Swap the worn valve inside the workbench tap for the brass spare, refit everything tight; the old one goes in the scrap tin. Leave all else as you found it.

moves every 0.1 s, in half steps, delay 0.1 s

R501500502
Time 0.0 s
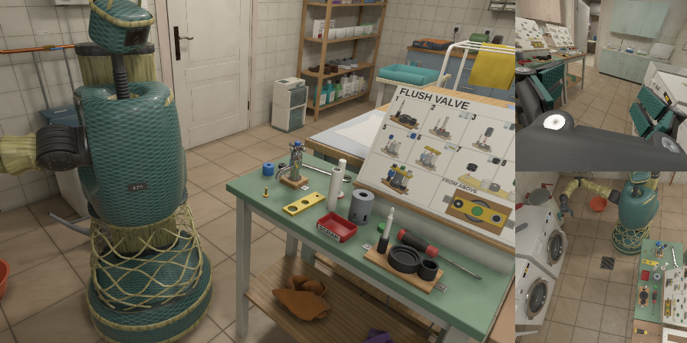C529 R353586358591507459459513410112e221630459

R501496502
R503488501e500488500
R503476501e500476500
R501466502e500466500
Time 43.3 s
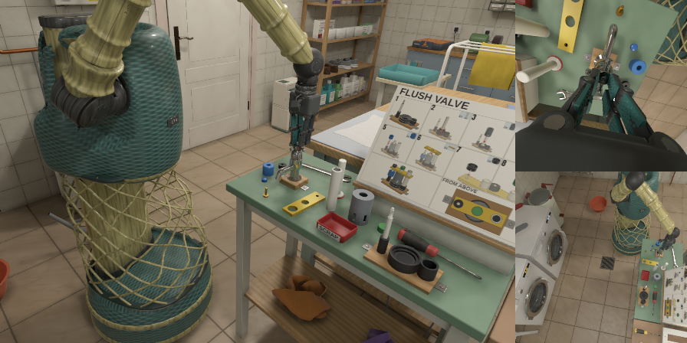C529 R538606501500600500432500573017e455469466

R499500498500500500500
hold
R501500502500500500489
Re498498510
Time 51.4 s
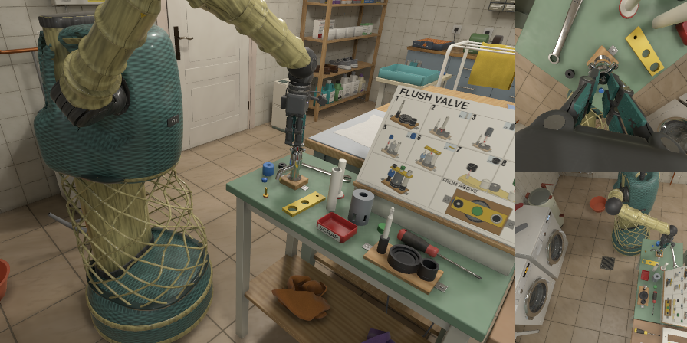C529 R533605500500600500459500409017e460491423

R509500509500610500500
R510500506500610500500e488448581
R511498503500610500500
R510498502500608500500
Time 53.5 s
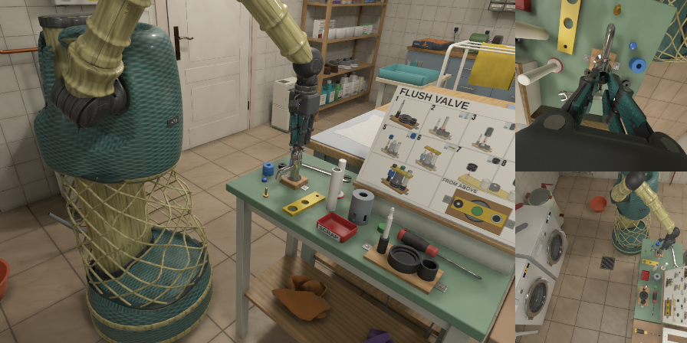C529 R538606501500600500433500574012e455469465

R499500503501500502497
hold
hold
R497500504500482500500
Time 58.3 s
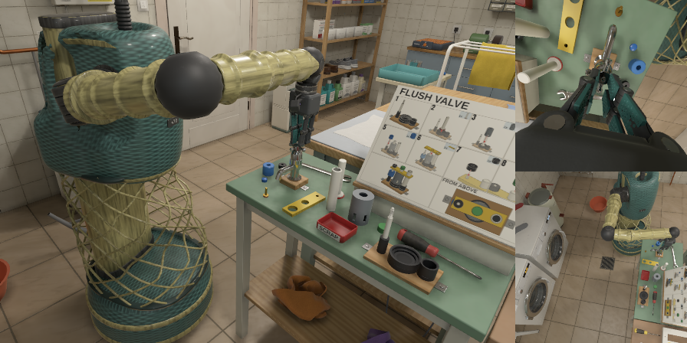C529 R538605500500600500434500575017e473539400

R503498492500594500500
R502500490500604500500
R500500491500604500500
R499500489498604501500
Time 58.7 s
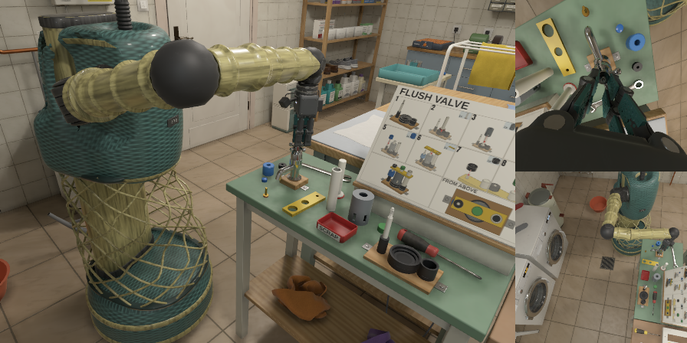C529 R539605499500600500498500600017e471535400

R497498490500604500500
R495498491500606500500
R492500493500606500500
R491500496500604500500e486472503
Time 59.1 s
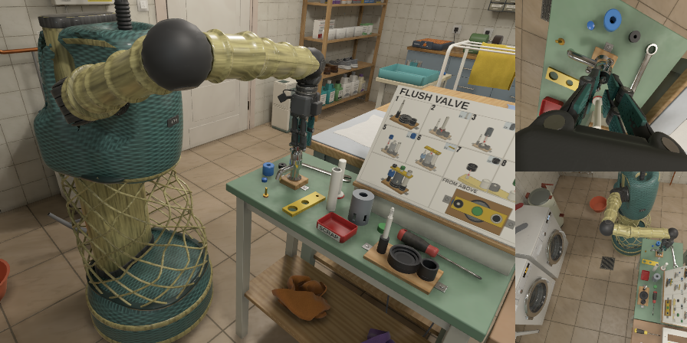C529 R538605497500600500562500579017e468527401

R491498496500604500500
R489500497500604500500
R489498501500604500500
R488498504500604500500
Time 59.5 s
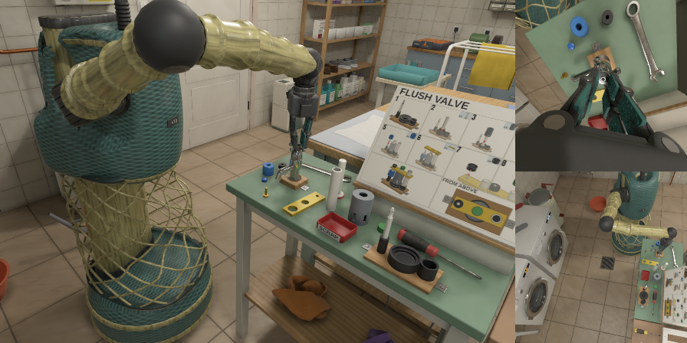C529 R536605496500600500600500502017e465520402

R490498503500604500500
R491498505500606500500
R492500506500606500500
R494500510500604500500
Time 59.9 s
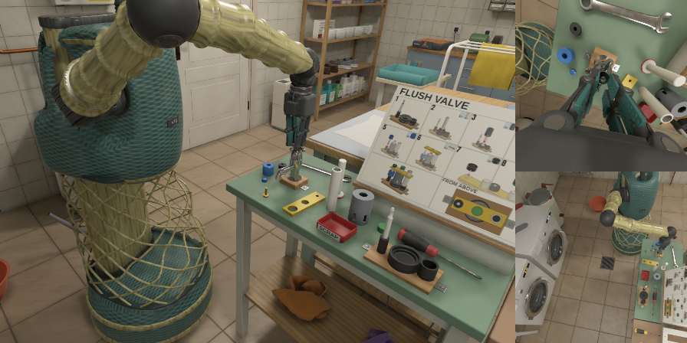C529 R534605497500600500572500430017e463510407

R495500512500606500500
R497498511500610500500
R499498512500610500500
R501498511500610500500
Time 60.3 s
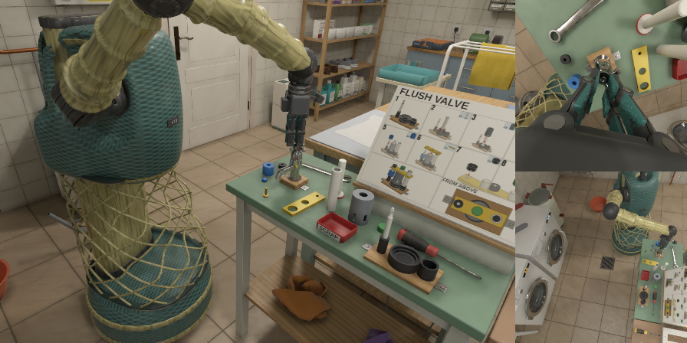C529 R533605499500600500499500400017e461500415

R504500512500610500500
R506500511500610500500
R509498509500610500500
R510498506500610500500
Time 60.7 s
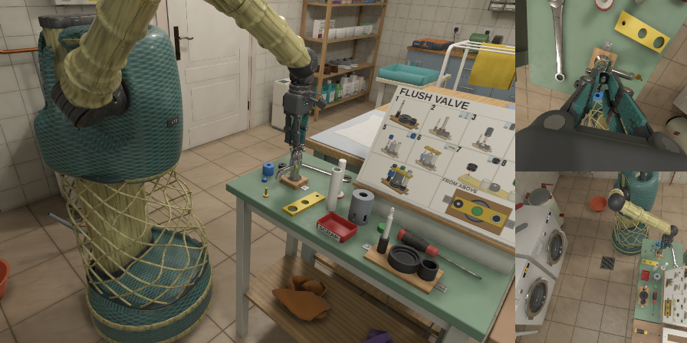C529 R534605501500600500425500433017e459488428

R509498504500610500500
R511498503500608500500
R512498501498608501500
R511500499498610501500
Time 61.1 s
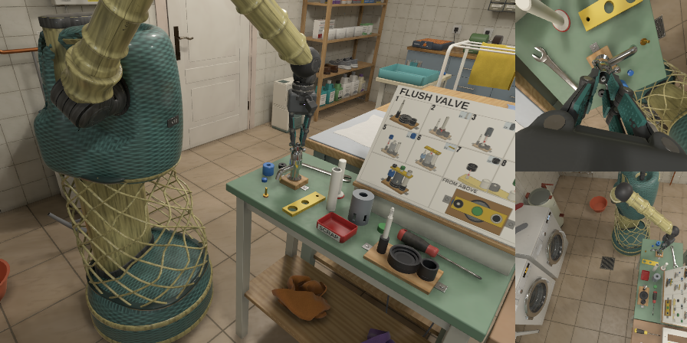C529 R536605502500600501400500510017e457478443

R509502495500610500500
R508502494499592498500
R504500495499550498500
hold
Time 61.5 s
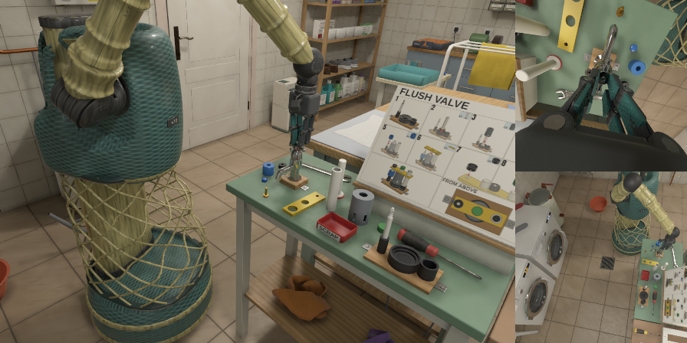C529 R538605501500600500432500573017e455471461

hold
R500500500500500500490
hold
hold
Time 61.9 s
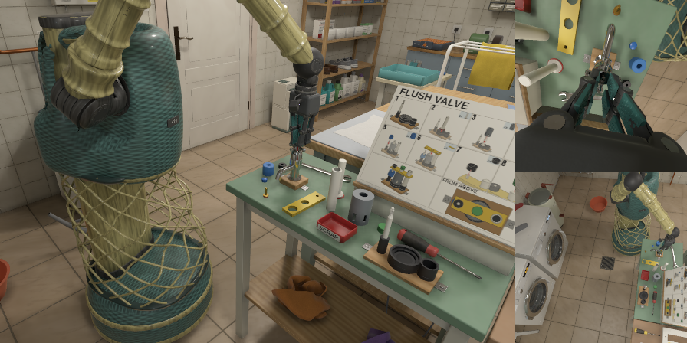C529 R538605501500600500434500575010e455470462

R500500500500498500497
hold
hold
R499500503500482500500e503502492
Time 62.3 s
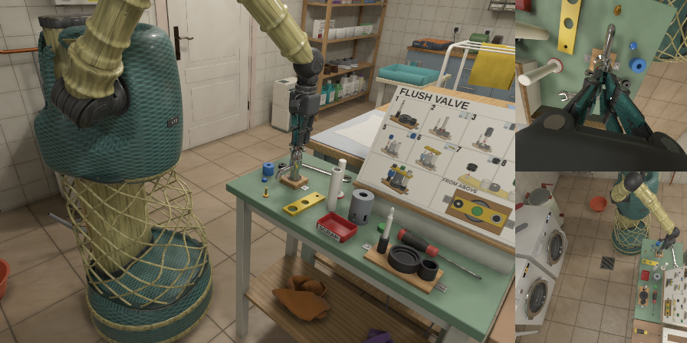C529 R538605501500600500433500574008e455470462

R497500504500458500500
R493500504500426500500
R491500505500402500500
R490500503501392502500
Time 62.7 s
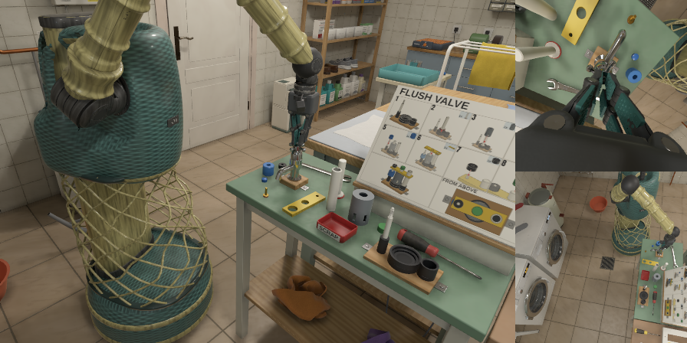C529 R537605502500600500409500541008e456472456

R489500501501390502500
R490500498500390500500
R489500497502390499500
R490500494503390501500e508550424
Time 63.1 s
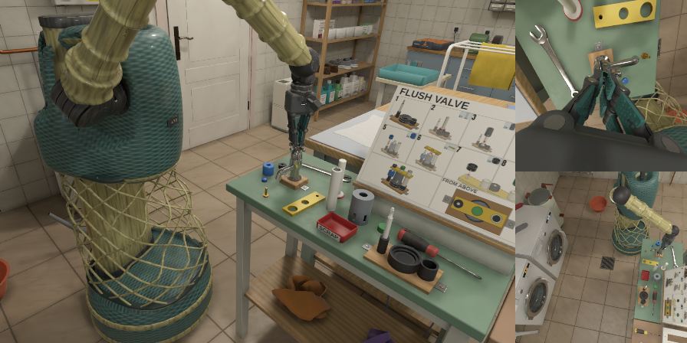C529 R535605502500600499408500461008e458481438

R492500493501390502500e507552431
R495500491500392500500e509556435
R497500490500392500500e508558437
R499500489501390502500e508556442
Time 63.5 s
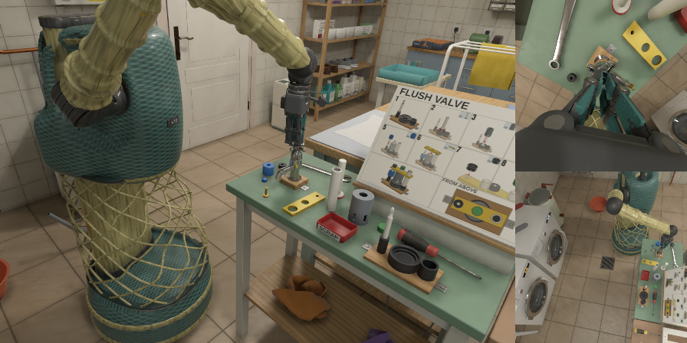C529 R533605500500600500466500406008e460492422

R501500488501390502500
R503500489500392500500
R504500491502394499500
R507500492500396500500
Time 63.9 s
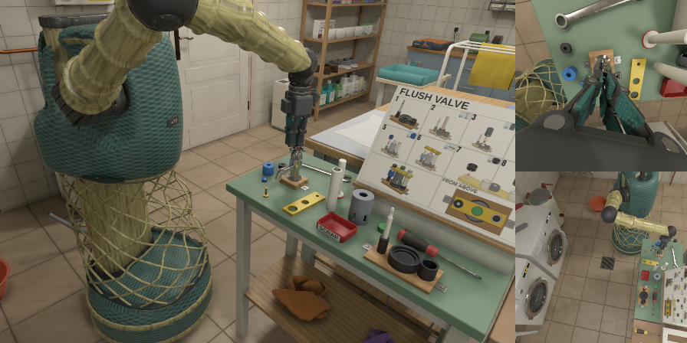C529 R533605497500600500546500411008e462504411

R508500494500396500500
R509500495500396500500
R510500497500396500500
R511500499500396500500
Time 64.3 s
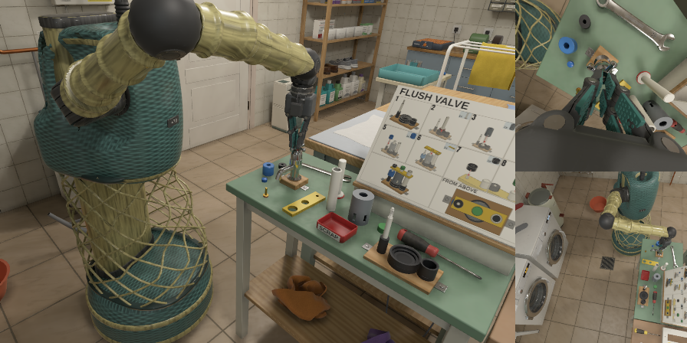C529 R535605496500600500595500469008e464515404

R512500501500396500500
R511500503500394500500
R510500506500394500500
R508500507500396500500
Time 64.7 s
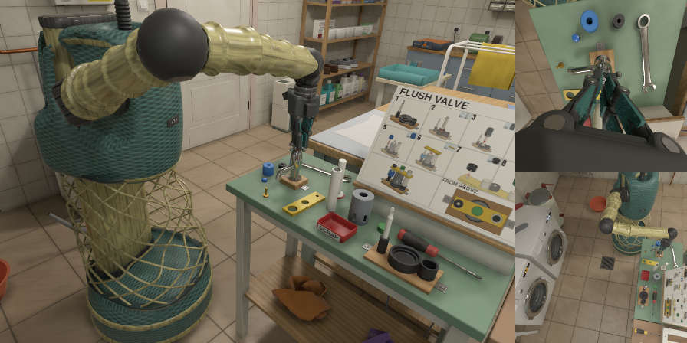C529 R537605496500600500589500546008e467524401

R507500510502396499500
R506500511502394499500
R504500512500394500500
R501500511500396500500
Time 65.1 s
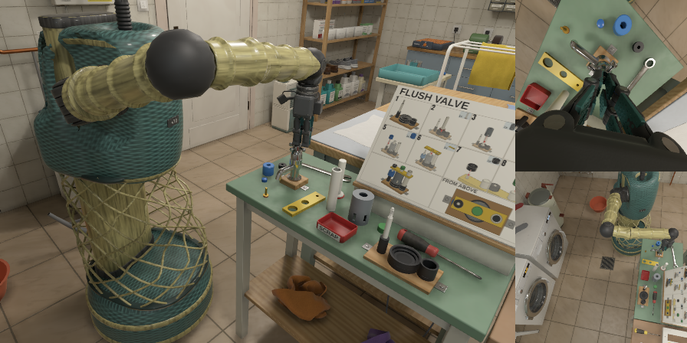C529 R539605498500600500529500596008e470531400

R499500512500396500500
R497500511502396499500e512534496
R494500510502396499500e509534495
R495500507500406500500e507528496
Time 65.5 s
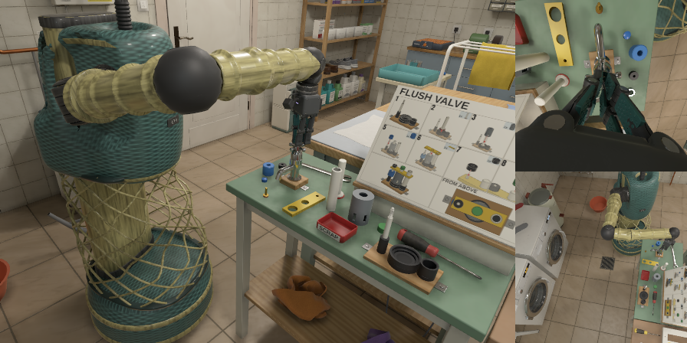C529 R539605500500600500462500593008e472537400

R496500505500442500500
hold
hold
R500500500500500500509
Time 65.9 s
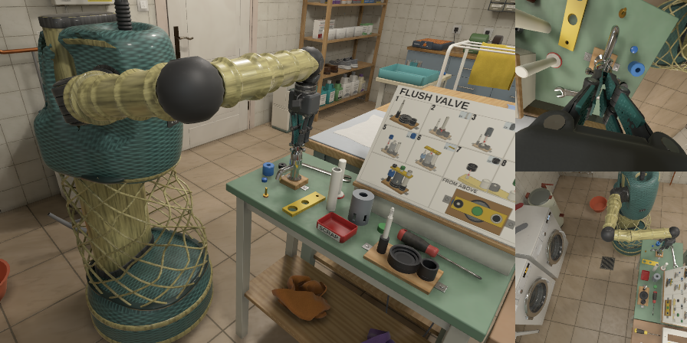C529 R538605501500600500426500567008e473541399

hold
hold
hold
hold
R500498500500514500500
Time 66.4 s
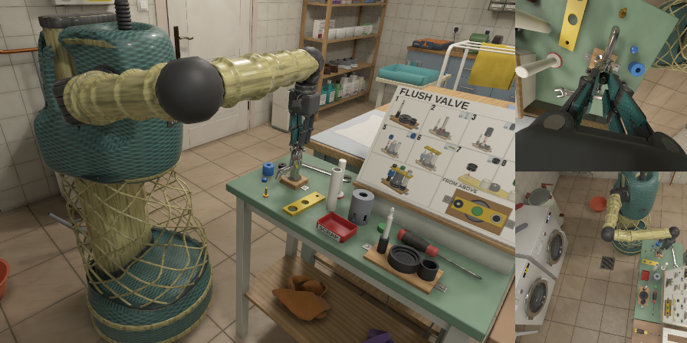C529 R538605501500600500425500567017e473541399

R502498499500532500500
R504498495500558500500
R505498493500584500500
R504498491500600500500
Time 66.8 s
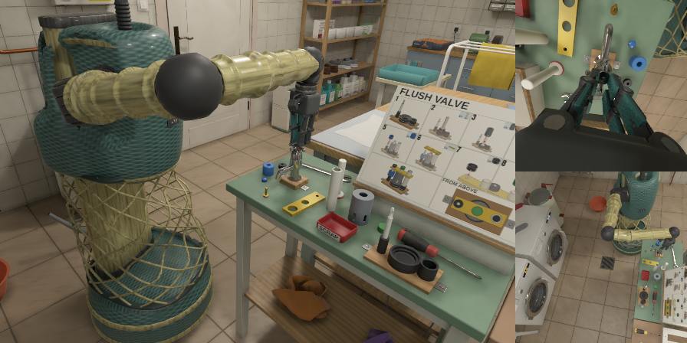C529 R538605500500600500444500583017e473539400

R502500490501604502500
R500498491500604500500
R497498490498604501500e489474501
R495498491500606500500
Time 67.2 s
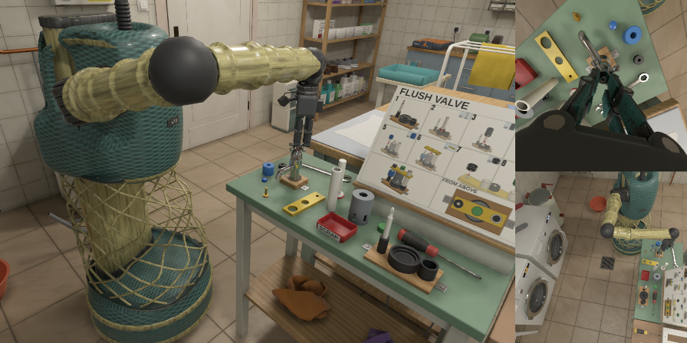C529 R539605498500600500516500599017e470533400

R494500492500606500500
R492500493500604500500
R491498496500604500500
R489500497500604500500
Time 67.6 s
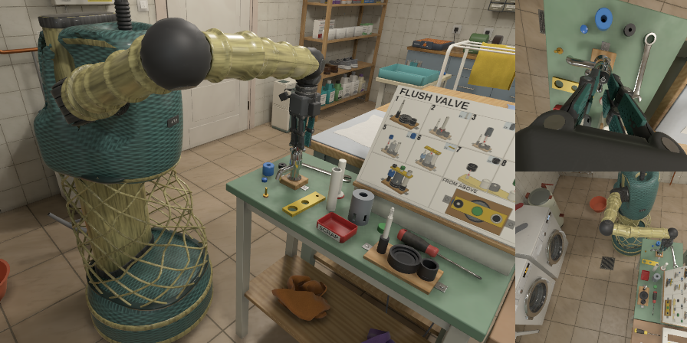C529 R538605496500600500582500558017e467526401

R488500499500606500500
R489498501500606500500
R490498503500604500500
R491500505500604500500
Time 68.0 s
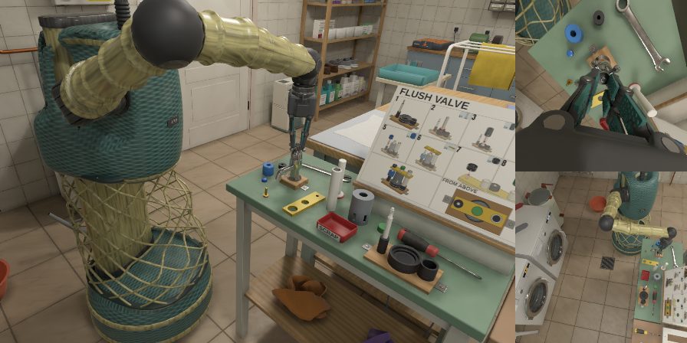C529 R535605496500600500598500482017e464517403

R492498506500604500500
R493498508500604500500
R494500510500604500500
R494500510500606500500
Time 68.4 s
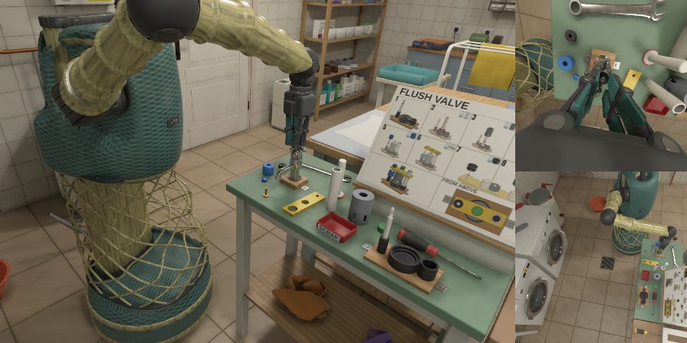C529 R534605497501600500557500418017e462507409

R498498510500608500500
R501498511500608500500
R504498512500608500500
R504498512500610500500
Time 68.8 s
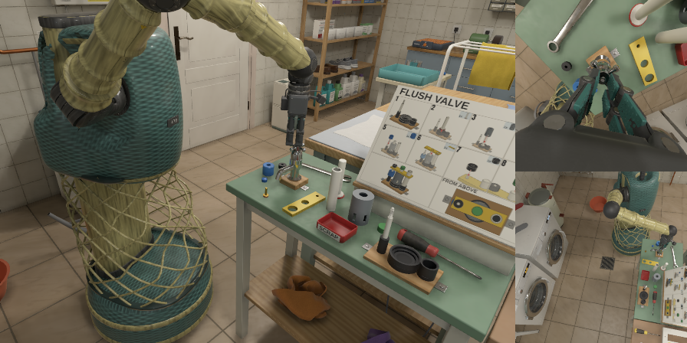C529 R533605499500600500480500402017e460496418

R506498511500610500500
R508500507500610500500
R510500506500610500500
R512498505500610500500
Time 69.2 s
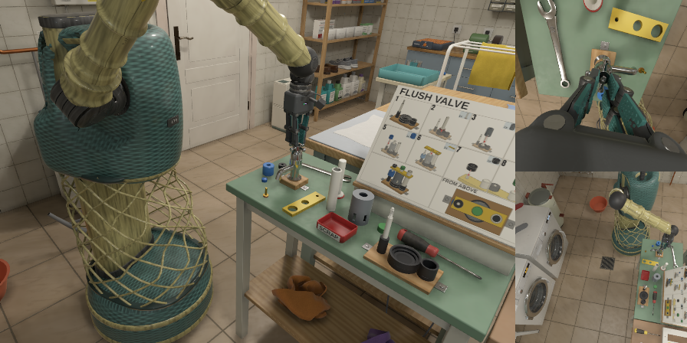C529 R534605501500600500415500448017e459485432

R512498501500610500500
R511500499500610500500
R510500497498608501500
R509500495498608501500
